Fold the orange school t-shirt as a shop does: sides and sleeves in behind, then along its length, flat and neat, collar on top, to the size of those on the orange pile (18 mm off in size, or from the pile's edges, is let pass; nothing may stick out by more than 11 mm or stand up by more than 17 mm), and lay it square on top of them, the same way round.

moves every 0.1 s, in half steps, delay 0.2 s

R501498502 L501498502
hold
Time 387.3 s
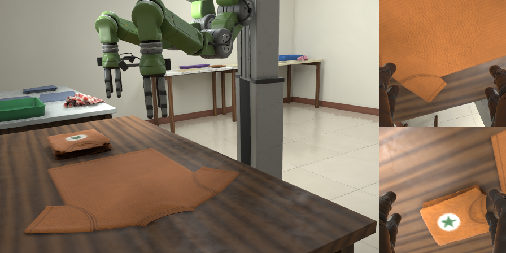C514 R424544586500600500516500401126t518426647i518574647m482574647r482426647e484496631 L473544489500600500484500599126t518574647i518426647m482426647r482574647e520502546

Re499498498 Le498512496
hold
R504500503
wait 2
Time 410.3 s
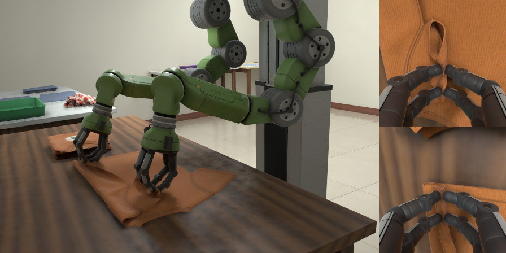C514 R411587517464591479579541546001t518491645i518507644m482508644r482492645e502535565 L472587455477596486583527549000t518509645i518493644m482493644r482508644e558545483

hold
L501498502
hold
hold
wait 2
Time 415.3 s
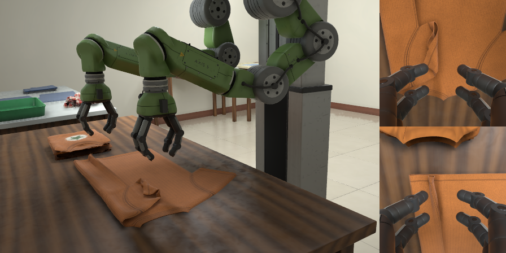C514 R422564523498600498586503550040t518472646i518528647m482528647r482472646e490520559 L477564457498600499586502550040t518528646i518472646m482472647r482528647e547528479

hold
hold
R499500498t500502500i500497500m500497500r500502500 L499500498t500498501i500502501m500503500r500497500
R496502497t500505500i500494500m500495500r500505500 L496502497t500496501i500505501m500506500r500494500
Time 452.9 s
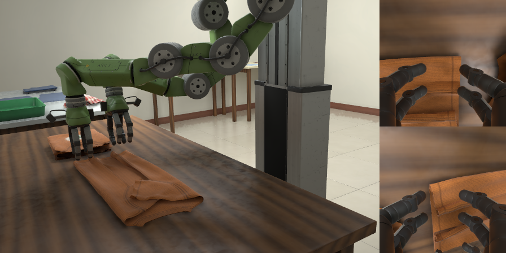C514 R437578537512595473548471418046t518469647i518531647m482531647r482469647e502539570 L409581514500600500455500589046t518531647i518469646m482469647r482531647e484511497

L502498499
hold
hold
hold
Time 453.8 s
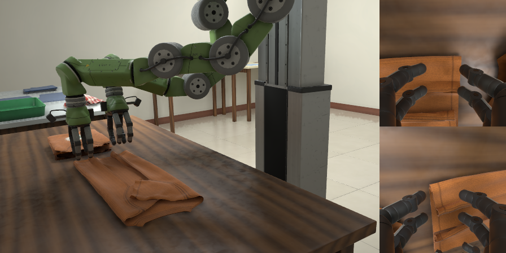C514 R437578537512595473548471418046t518469647i518531647m482531647r482469647e502539570 L409581514500600500454500589046t518531647i518469646m482469647r482531647e484511497

hold
R502498499 L504500500
L504502498
L504506498
L504508498
L504510498
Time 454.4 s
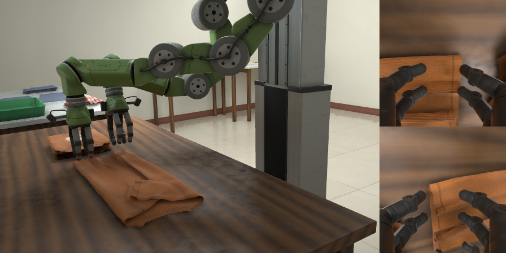C514 R437578537512595473548471418046t518469647i518531647m482531647r482469647e502538570 L410581514500600500454500589046t518531647i518469646m482469647r482531647e485511497

L504512498
L504514498
L503516496
L503516496
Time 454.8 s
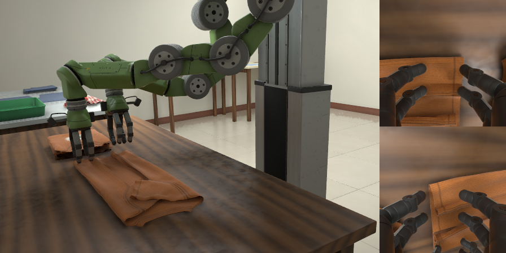C514 R437578537512595473548471418046t518469647i518531647m482531647r482469647e502538570 L410583514500600500454500589046t518531647i518469646m482469647r482531647e485513497

L503514496
L504512498
L502508499
L504506498
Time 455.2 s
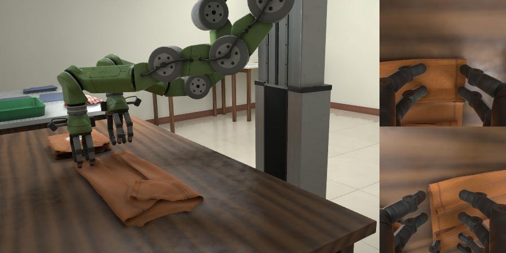C514 R437578537512595473548471418046t518469647i518531647m482531647r482469647e502538570 L410588513501600500454501589046t518531647i518469646m482469647r482531647e484514496

hold
L504504498
hold
hold
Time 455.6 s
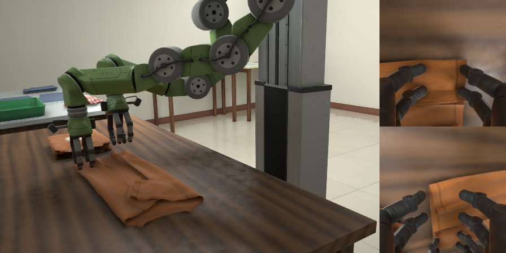C514 R437578537512595473548471418046t518469647i518531647m482531647r482469647e502538570 L410589513500600500454500589046t518531646i518469646m482469647r482531646e484514496

L506504494t500498500i500503500m500503500r500498500
L508504489t500495500i500505500m500505500r500495500
L510504488m500505500
L510504488t500495500i500504500m500505500r500495500
L510504488t500495500i500504500m500505500r500495500
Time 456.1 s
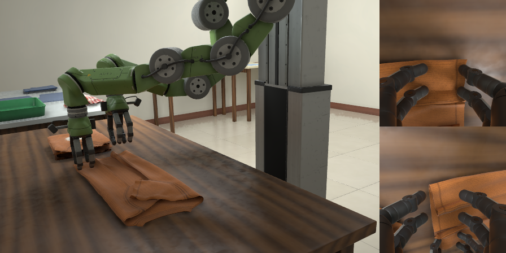C514 R437578537512595473548470418046t518469647i518531647m482531647r482469647e502538570 L410589512500600500454500589040t518528646i518472646m482472647r482529646e485515496

L510504488t500495500i500504500m500505500r500495500
L510504488t500495500i500504500m500504500r500495500
L510504490t500495500i500504500m500504500r500496500
L510504493t500495500i500504500m500504500r500496500
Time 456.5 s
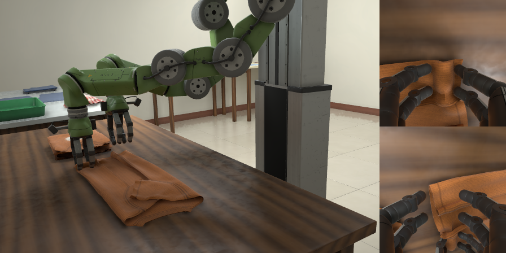C514 R437578537512595473548471418046t518469647i518531647m482531647r482469647e502538570 L411589511500600500454500589030t518523646i518477646m482478646r482524646e486516495

Lt500495500m500504500r500496500
L505504497t500495500i500503500m500504500r500496500
Lt500495500i500503500m500504500r500496500
Lt500495500m500504500r500496500
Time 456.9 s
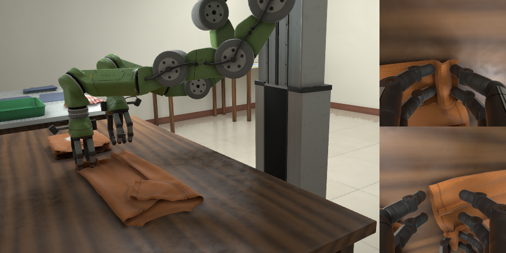C514 R437578537512595473548471418046t518469647i518531647m482531647r482469647e502538570 L412589509500600500454500589019t518516646i518482646m482483646r482520646e487517494

Lt500495500i500503500m500504500r500496500
Lt500495500i500503500m500504500r500496500
Lt500495500i500504500m500505500r500496500
Lt500495500m500505500r500496500
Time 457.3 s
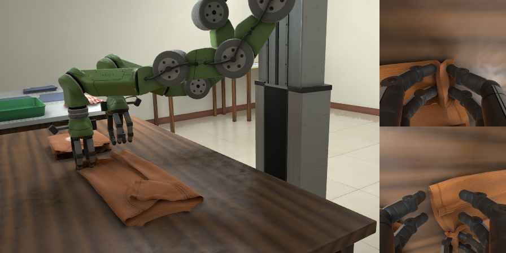C514 R437578537512595473548471418046t518469647i518531647m482531647r482469647e502538570 L412589509500600500454500589011t518511647i518484646m482486646r482516646e487517494

Lt500495500i500504501m500505500r500496501
Lt500494499i500505500m500506499r500496500
Lt500499499i500506500m500507499r500495500
L504506498500500500500i500503499m500508499r500493499
R503500496503500501500 L504506498503500501500m500503499
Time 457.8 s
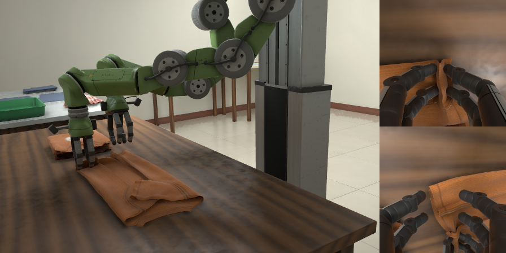C514 R437578537512595473548471418046t518469647i518531647m482531647r482469647e502538570 L412588509500600500454500589006t518507648i518485648m482488648r482512647e487516494

R503500494 Lt500496498i500505498m500506497r500495498
R504500491504500503500 L505504497505500502500t500490496i500514495m500515493r500487494
R503500489505500502500 L505504497507500505500t500484493i500522490m500524488r500479489
R505500488506500503500 L505502497510500506500t500482491i500525488m500527486r500476487
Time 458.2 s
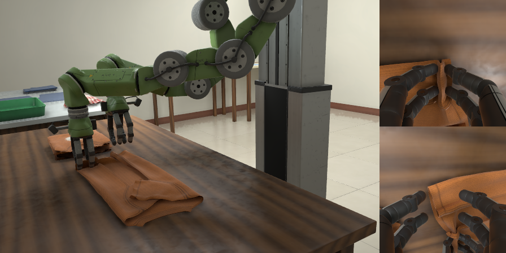C514 R437578536511596474549472417046t518469647i518531647m482531647r482469647e502539570 L412588509499600502454498589006t518508647i518486647m482489648r482511647e487517494

R507502487506500503500 L506500499512500505500
R506504486509500504500 L506500499513500507500
R504502486509500504500 L504500498513500507500
R507502487509500504500 L504498498513500507500
